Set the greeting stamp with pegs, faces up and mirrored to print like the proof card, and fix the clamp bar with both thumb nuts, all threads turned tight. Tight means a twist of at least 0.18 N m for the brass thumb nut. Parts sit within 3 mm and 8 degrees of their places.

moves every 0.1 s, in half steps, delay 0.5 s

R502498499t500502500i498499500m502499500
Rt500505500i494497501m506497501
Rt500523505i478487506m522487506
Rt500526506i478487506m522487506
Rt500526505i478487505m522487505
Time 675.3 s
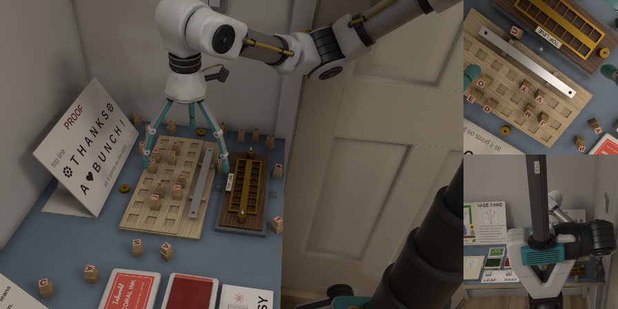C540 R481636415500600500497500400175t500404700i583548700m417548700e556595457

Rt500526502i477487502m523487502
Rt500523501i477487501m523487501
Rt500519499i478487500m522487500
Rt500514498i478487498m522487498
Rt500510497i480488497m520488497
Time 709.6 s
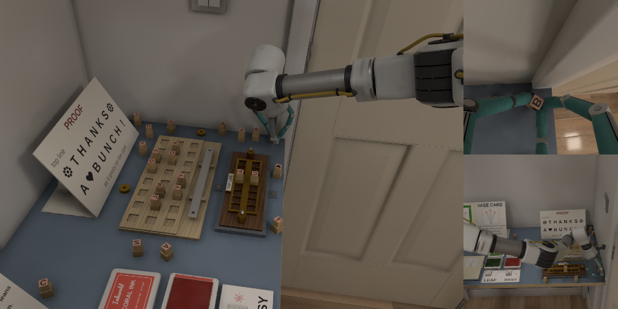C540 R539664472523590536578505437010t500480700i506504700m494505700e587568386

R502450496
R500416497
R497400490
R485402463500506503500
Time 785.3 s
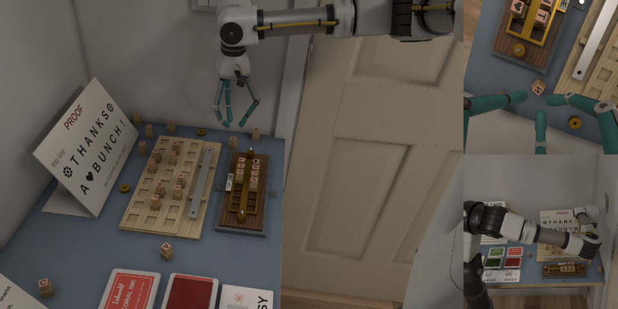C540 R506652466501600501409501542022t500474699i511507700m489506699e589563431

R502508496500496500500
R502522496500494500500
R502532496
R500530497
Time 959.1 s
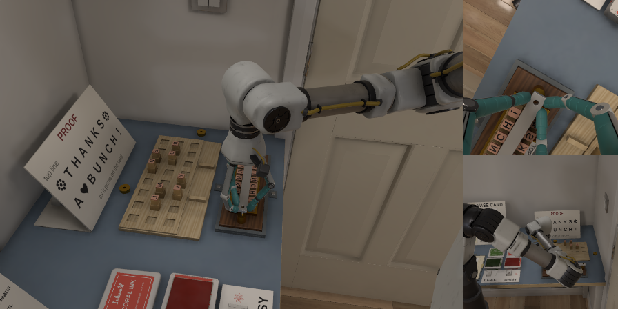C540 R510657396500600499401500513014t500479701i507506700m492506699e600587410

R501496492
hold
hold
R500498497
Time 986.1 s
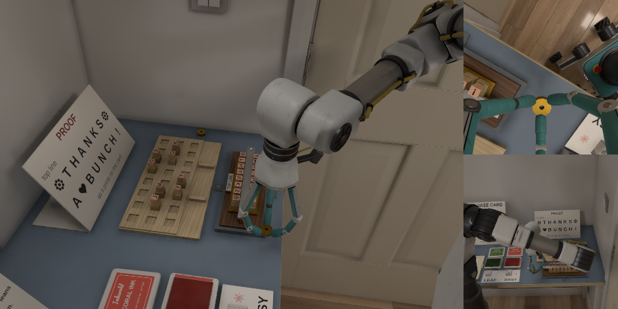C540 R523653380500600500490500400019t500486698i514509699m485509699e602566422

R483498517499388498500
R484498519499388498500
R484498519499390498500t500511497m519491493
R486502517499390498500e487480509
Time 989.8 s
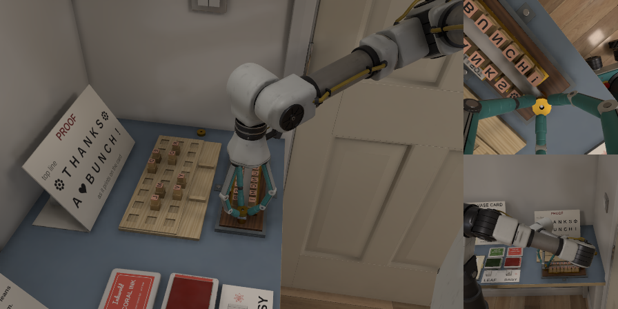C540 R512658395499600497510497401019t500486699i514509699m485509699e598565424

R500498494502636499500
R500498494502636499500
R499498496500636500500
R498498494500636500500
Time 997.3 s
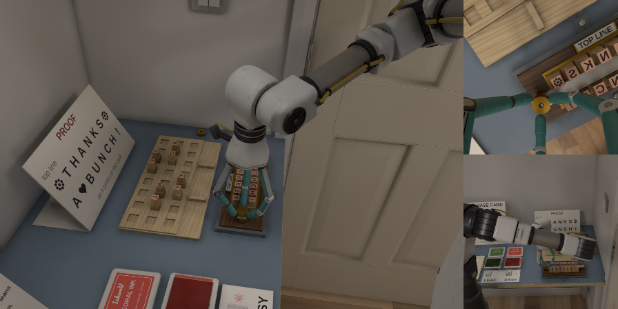C540 R512658394500600499592500539024t500482699i516509700m483509699e593560426

R500498497500634500500i487493496m512493496
R500498497500638500500i489494497
R500500497500640500500t500505499i493495498m506496498
R500502497502640499500t500503499i493496498m506496498
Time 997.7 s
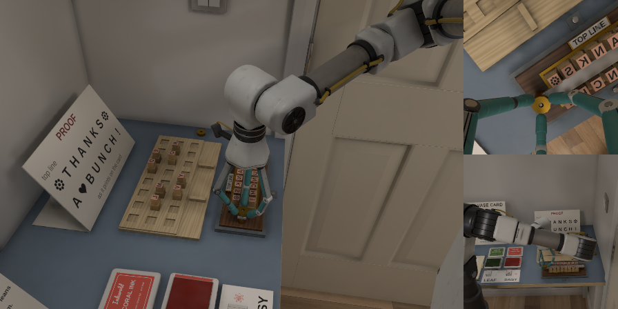C540 R512658394500600500598500521023t500483699i515509699m484510699e593560426

R500502497500642500500t500504499i491495497m507495498
R500504497500642500500t500505498i490495496m508494497
R500504497500642500500
R500504497500640500500e508512494
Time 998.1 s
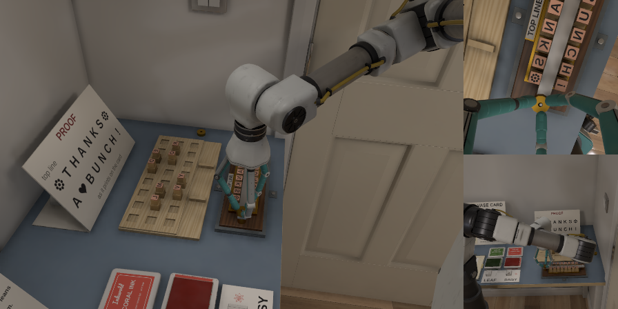C540 R512657394500600500589500454013t500488698i511506698m489508698e595562425

R500504497500640500500
R502504499500640500500
R502504499499642498500
R502504499499642498500
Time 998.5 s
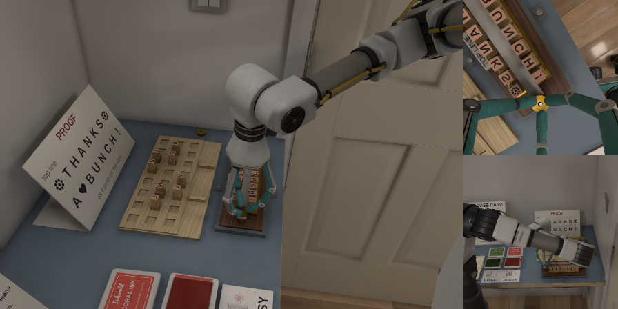C540 R512657394500600500513500401013t500487698i511505698m489508698e596566423

R503504497500642497500
R503504497502640499500
R503504497502640499500
R503504497500642500500
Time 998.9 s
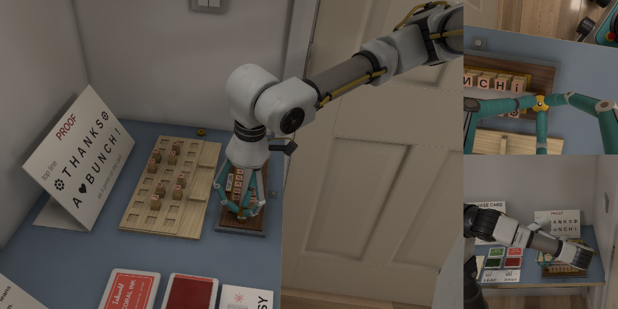C540 R511657394499600500434499425013t500487697i511505698m489508698e597569422

R503504497500642500500
R503504497500642500500e513522484
R503504497500640500500
R502504496500640500500
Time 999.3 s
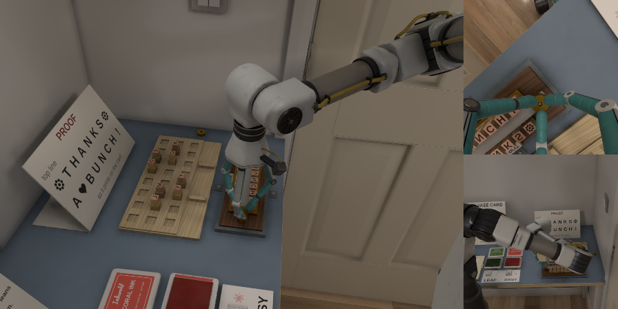C540 R511657394500600500400500490013t500487697i511505698m489508698e598572420

R502504496499642498500
R502504496499642498500
R502504496500642500500
R500504494502636499500
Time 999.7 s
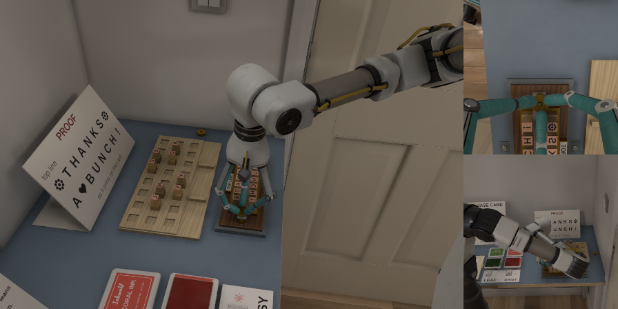C540 R512657394499600500435500576013t500487697i511505698m489508698e600578417

R500504494502616499500e507538468
R500504494500590500500
R502504496500554500500
R502504496500526500500
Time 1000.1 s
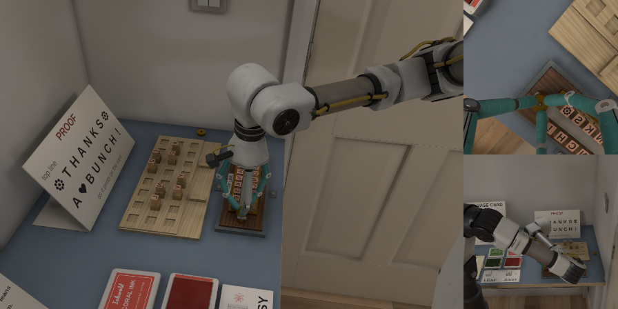C540 R512657395500600500505500600013t500487697i511505698m489508698e601583413

hold
hold
hold
Rt500504499i491496497m506495497
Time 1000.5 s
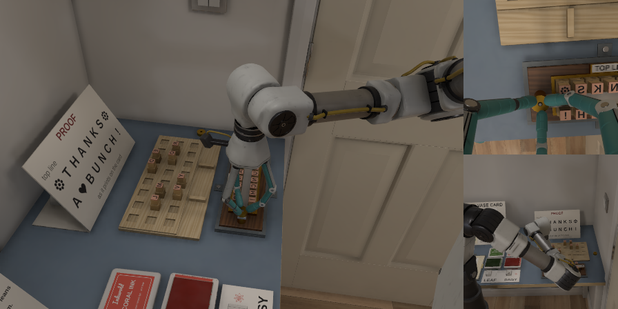C540 R512657395500600500573500568013t500487697i511505698m490508698e602591407

Rt500499501i498500500m500498500
Rt500493502i505504501m494502501
Rt500491502i508506502m492503502
Rt500489502i509507502m491504502
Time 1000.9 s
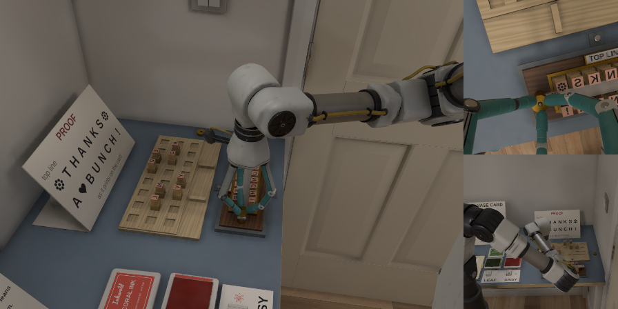C540 R512657395500600500578500562013t500487697i511505698m489508698e602591406

R499504496t500488502
Rt500488503i501501500m498501500
Rt500498501
R500498497500488500500t500503500i503500501m501499500
R500494497500470500500
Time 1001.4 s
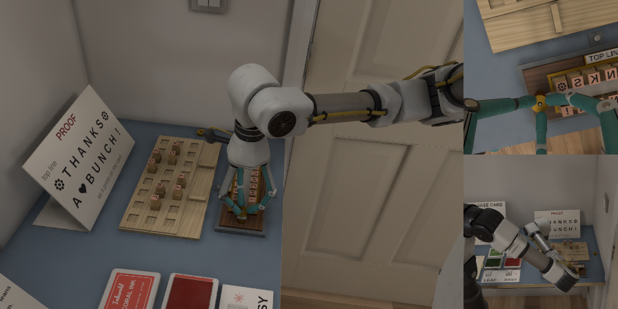C540 R512657395500600500578500562022t500486697i517509699m484510699e602591406

R500490497500442500500i504501501
R499490498500416500500
R500492500500396500500i501500500
R502494499500388500500i499500500
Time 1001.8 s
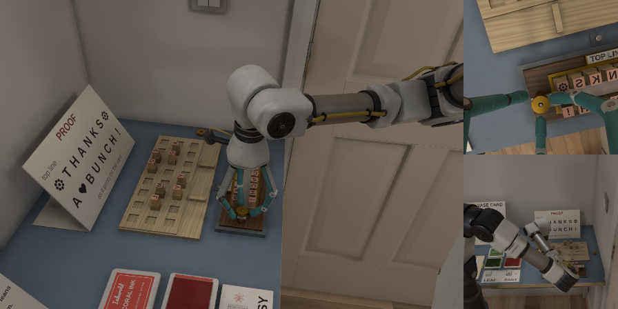C540 R512658394500600500578500563033t500475700i517511699m480511699e602591406

R502498499500396500500
R500504497500414500500
R500508497500440500500
R500510497
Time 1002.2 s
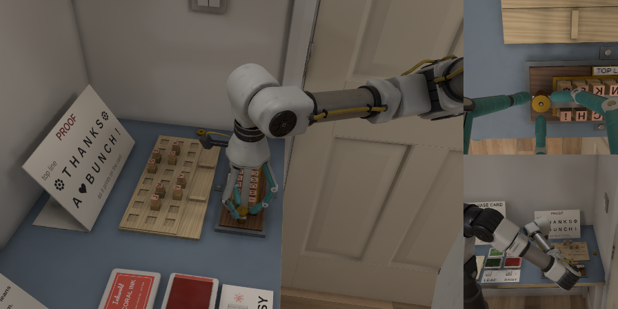C540 R512657394500600500556500583032t500478700i520511700m481511700e602588409

R500508497
hold
R500502497
R500500497500500500500
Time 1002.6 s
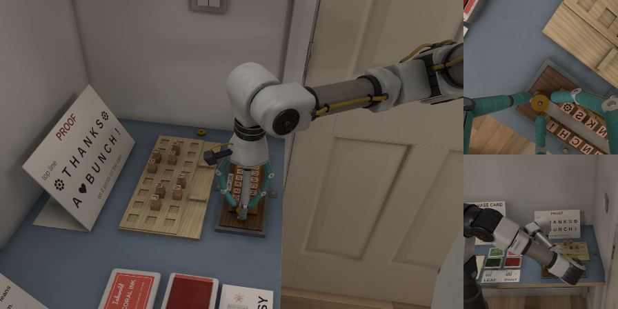C540 R512657395500600501492499600032t500478700i520511700m481511700e601582414

R500498497
Re502490506
hold
hold
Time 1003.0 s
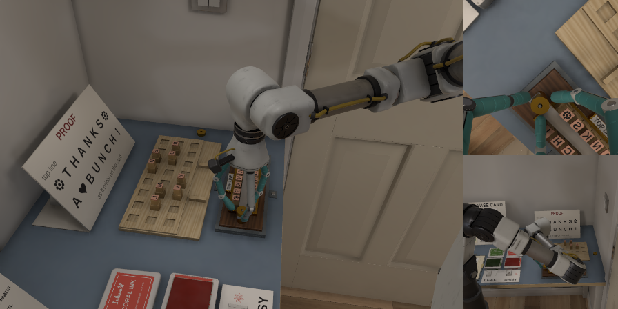C540 R512659395500600500483500599032t500478700i519511700m481511700e601582413

hold
Rt500506500i495497500m504497500
hold
Rt500505500i495497500m505498500
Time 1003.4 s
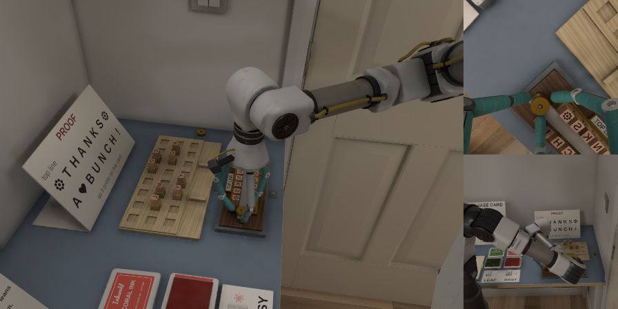C540 R511659394500600500483500599032t500478700i519511700m481511700e601582414

Rt500501500i495497500m500501500
Rt500504498i495497498m505498498
Rt500510497i489494496m512494496
Rt500511496i488493495m514492495
Rt500510497
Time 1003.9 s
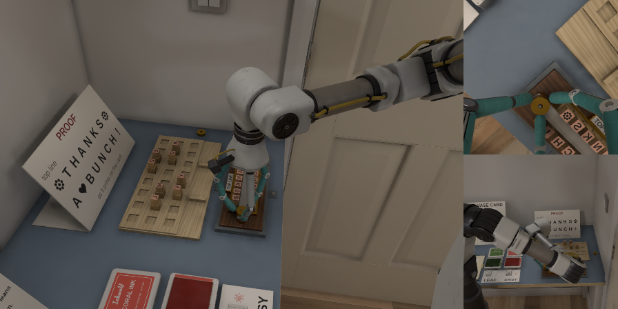C540 R512659394500600500483500599024t500482700i516509700m484509700e601582414

hold
hold
hold
hold
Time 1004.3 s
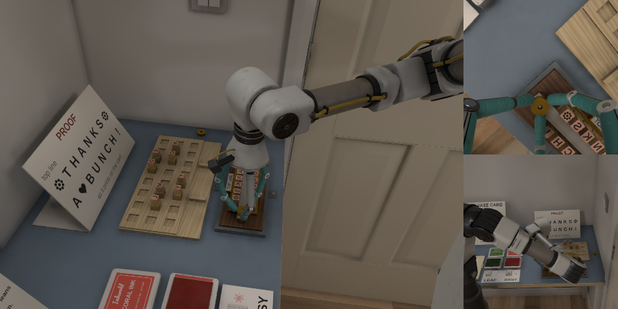C540 R512659394500600500483500599021t500484699i514509700m484508700e601582414

R500498500
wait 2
R500492500t500510497i489492495m515493495
R500488500t500512496i487491494m516492494
R499484498t500513496i485490494m518491493
R500484497t500512496i487491494m515491494
R500480497t500510497i490493496m512493496
R500476497m511492496
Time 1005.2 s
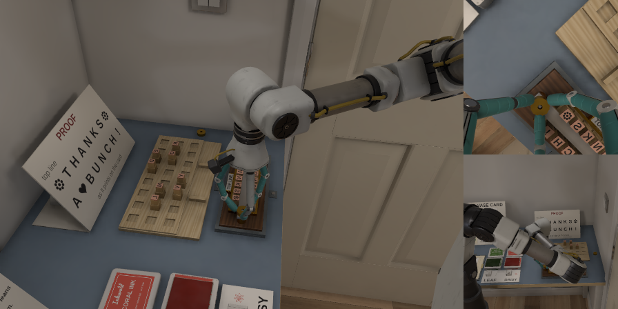C540 R512659395500600500483500599020t500484699i513509699m484508699e601582414

R500470497i489492496
R502468496
R502476496
hold
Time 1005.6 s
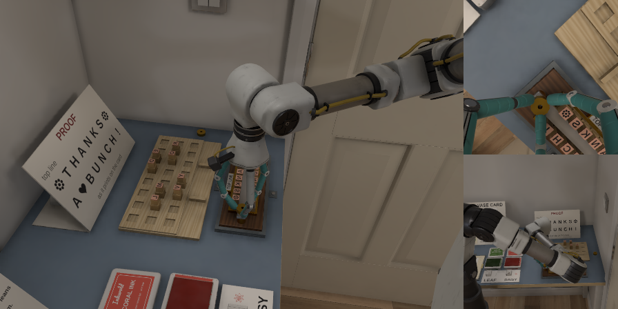C540 R511657395500600500483500599020t500484699i514508699m486508699e601581415

hold
hold
R492490494503484497500
R482482489506468498500
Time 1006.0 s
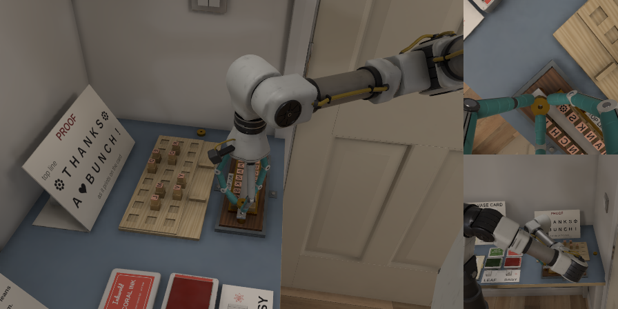C540 R511652395500600500483500599020t500484699i514508699m485508699e601579416

R471480485510450497500
R467486483515442496500
R466492482516436494500
R465496480516436491500m511491496
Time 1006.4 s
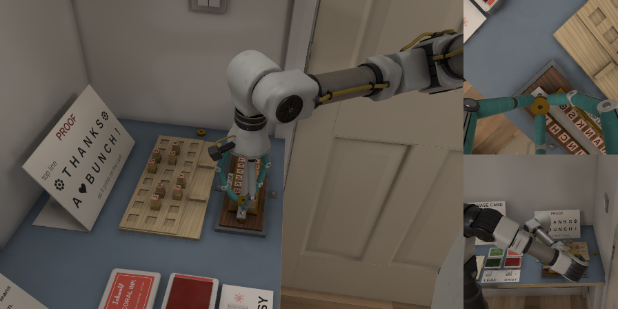C540 R512651395500600500483500599020t500484699i514508699m485508699e600579416

R465498480515434490500
R466498482515436487500
R465498483515436487500
R465498480514436486500
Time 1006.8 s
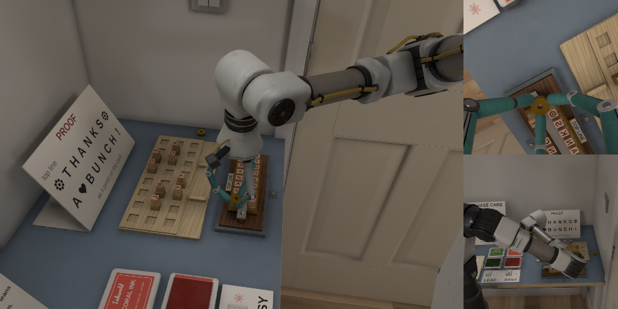C540 R507649393501600507455494589020t500484699i514508699m485508699e594581416

R465498480513436484500
R466498482514436483500e440492501
R466498482513436481500
R466498482514438480500e433478504
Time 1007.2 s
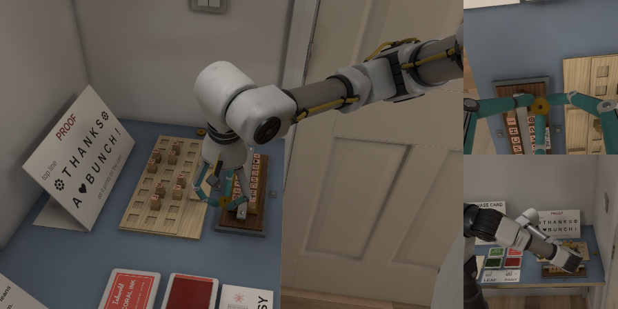C540 R501649391503599517423491564020t500484699i514508699m485508699e583584415

R465498483513438478500e430466507
R463498481513438476500e424456509
R463498481512440474500e418446509
R465500480511440473500e416440506
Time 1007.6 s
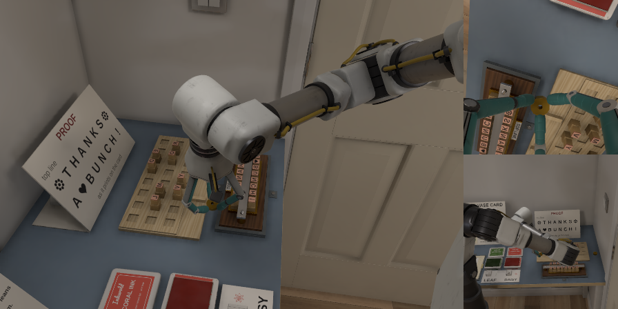C540 R494649388504596528403497524020t500484699i514508699m485508699e569584414

R466498482511442473500e418440502
R467498483512442471500e417440495
R466498482513442468500e419444488
R466498482511442467500e416440482
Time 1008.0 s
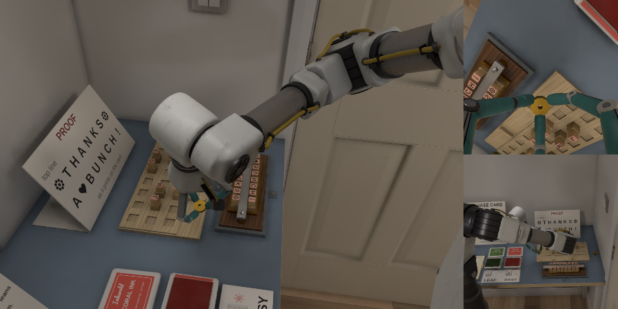C540 R487649386505593537402511486020t500484699i514508699m485508699e555578415

R466498482510444465500e421450475
R466500482511444464500t500509497i489493496m512491495e422450469
R465500483510446463500e422450464
R465502483510446463500e425454458
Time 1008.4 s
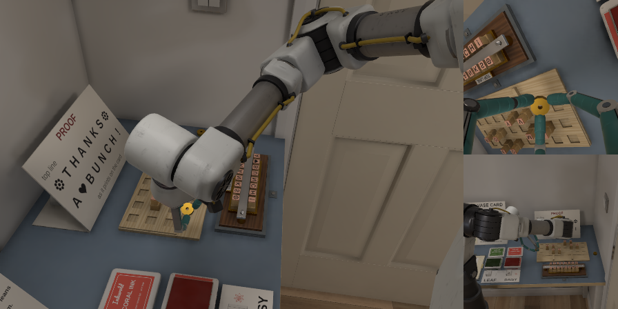C540 R481649384506588546416530455020t500484699i514508699m485508699e540567414

R465508483510448463500e434472453
R467518483509448461500e445492450
R474536485508458467500e457510452
R480550488506470476500
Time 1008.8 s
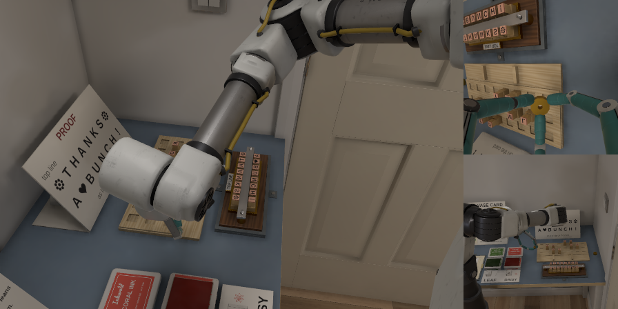C540 R476649382508584554441547435020t500484699i514508699m485508699e529561410

R491558492504482486500
R496552495
R502538499
R503524500
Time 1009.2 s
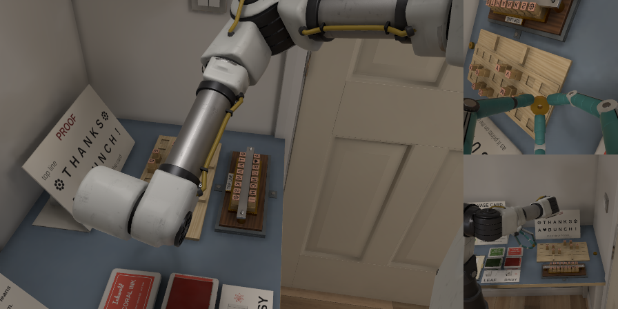C540 R469652380509578562480562424020t500484699i514508699m485507699e514555399

R500514503
R500512503i490492496
R503514503
R503514503e508516501
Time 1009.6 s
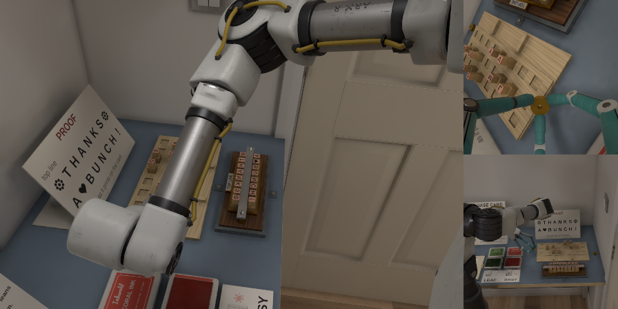C540 R468661379509576564491565424020t500484699i514508699m485507699e512561394

R503514503e511518501
R501512504
R501510504
R503512503
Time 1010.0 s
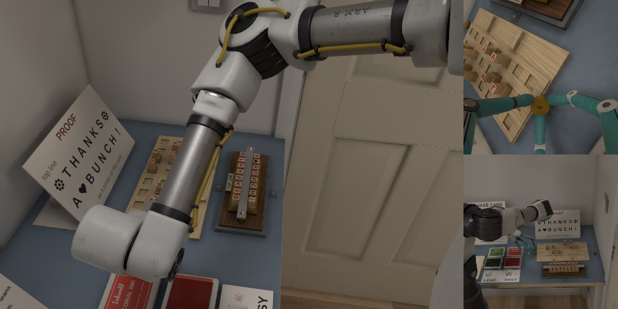C540 R468664380509576564490565424020t500484699i514508699m485507699e512562394

hold
hold
hold
Rt500507498i493495497m509493496
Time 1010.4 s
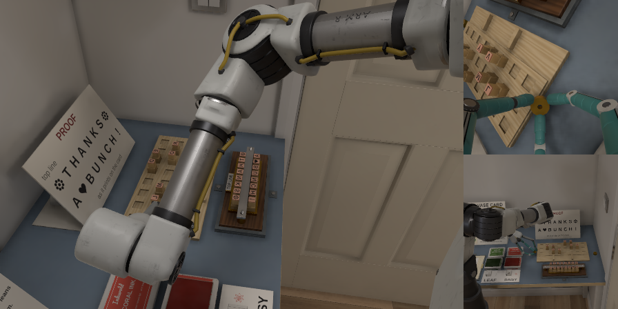C540 R468667381509576564490565424020t500483699i514508699m485507699e514564394

R500496497t500503499i498498499m503498499
R500494497t500499500i501500500m499500500
Rt500499500i501501500m499501500
R502494499t500498500i501501500m498501500
Rt500498500i502501500m498501500
Rt500497500i503501500m497501500
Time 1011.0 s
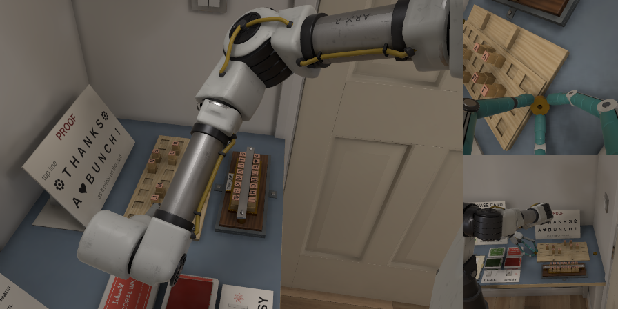C540 R468668382509576564490565424020t500483699i514508699m485507699e514565394

Rt500498500i502501500
R500498497i502501500m499501500
R500496497t500499500i501501500m500501500
R498488491i501501500
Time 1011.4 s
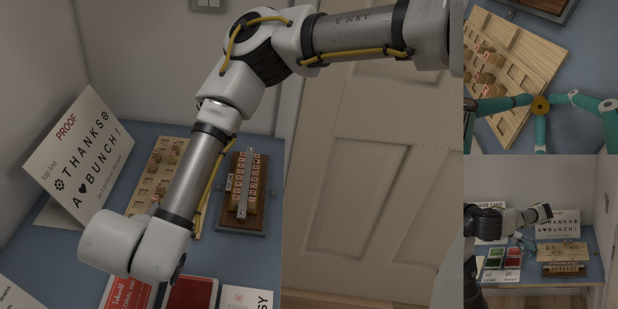C540 R468668382509576564490565424025t500481699i516509699m483509699e514565394

R498478486m500501500
R497470481
R499470480496496495500
R500476482484476485500
R498482486471454469500
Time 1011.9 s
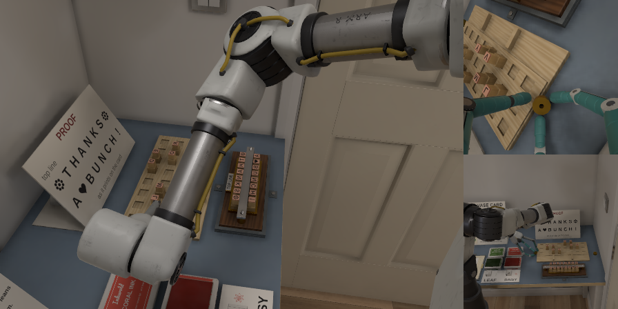C540 R468667382509576564490565424031t500478699i519511699m481510700e514565394

R499488490461432460500
R499494490454420455500
R499498490452412459500
R498498491452410465500e537450553
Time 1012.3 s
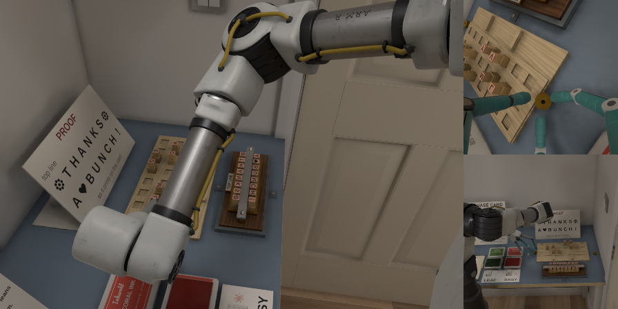C540 R468664379509577564491564424032t500478699i519511699m481511700e513563394

R499498493460422474500e535458544
R500498494469438482500
R500498494482462491500
R500498497492482496500
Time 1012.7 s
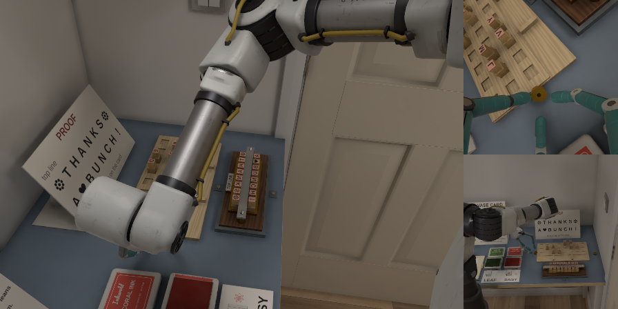C540 R467662376506588546538541417032t500478699i519511699m481511700e518554404

hold
R500498497
hold
hold
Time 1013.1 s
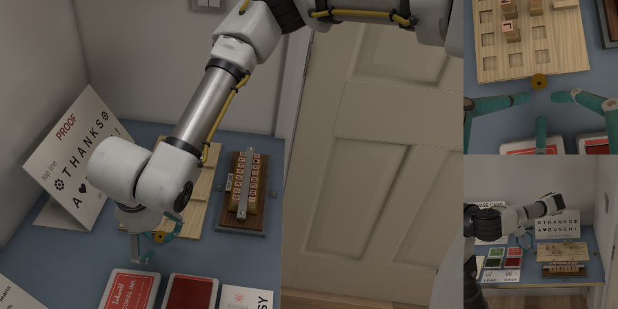C540 R467663374504596527577514437032t500478699i519511699m481511700e523548410

hold
Rt500503501i497498501m503498501
hold
Rt500503501i497498501m503498501
Rt500504501i496498501m505497501
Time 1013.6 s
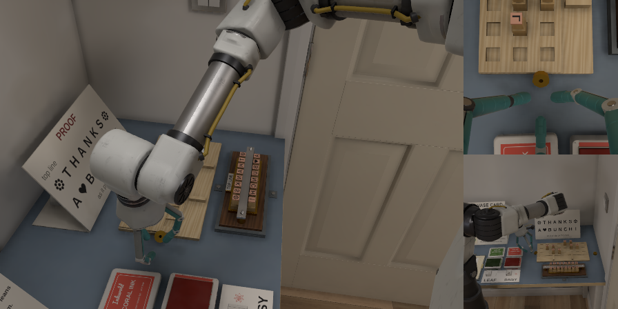C540 R467663374503597525579513440032t500478699i519511699m481511700e523548410

Rt500504500i495497500m505497500
Rt500505500i495497500m506497500
Rt500506500i494497499m507496499
Rt500506500i494497499m506496499
Rt500507499i495497499
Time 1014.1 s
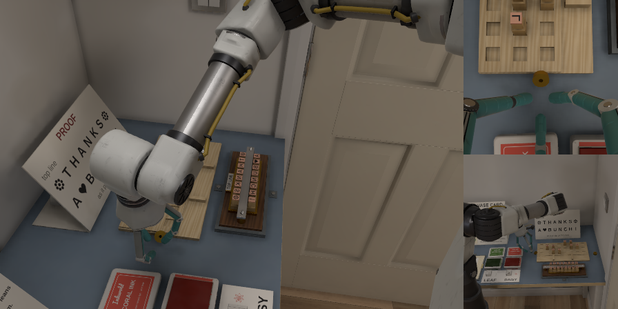C540 R467663374503597525579513440025t500481700i516509701m484509701e523548410

Rm502499499
hold
hold
R502512499
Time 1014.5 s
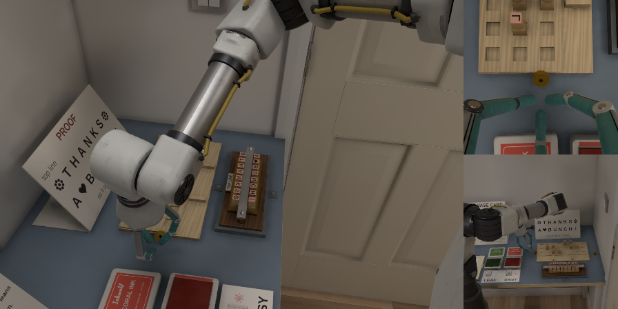C540 R467663374503597525579513440012t500487701i511506701m490506701e523548410

R502526499
R504536502
R504530505
R504518507
R502506512
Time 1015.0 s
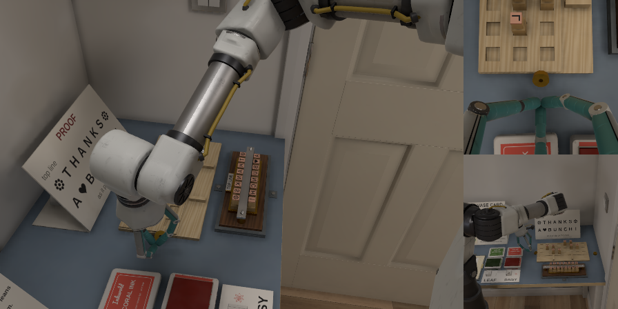C540 R467663374503597525579513440001t500493700i506504700m494503700e523548410

R503500513
R503500513
R503500513
R502498514m501499501
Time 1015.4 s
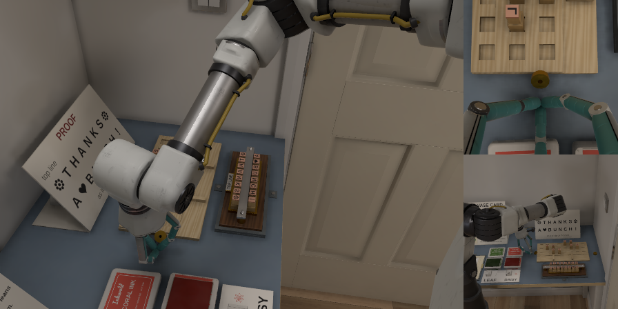C540 R467669375503597525579512440001t500493700i506504700m494503700e523551409

R502498514
R503498513500500500500
R502500509
hold
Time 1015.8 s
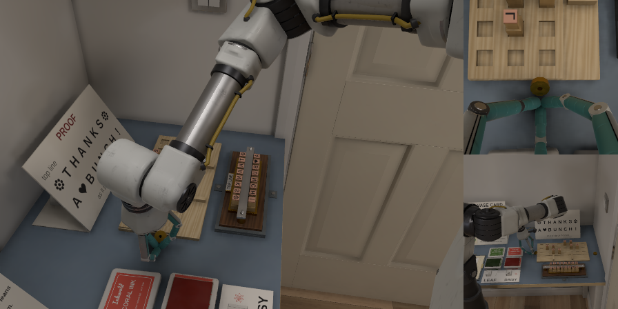C540 R467670377503597525579513440001t500493700i506504700m494503699e524551410

R501500502m500500499
hold
Rm499501499
hold
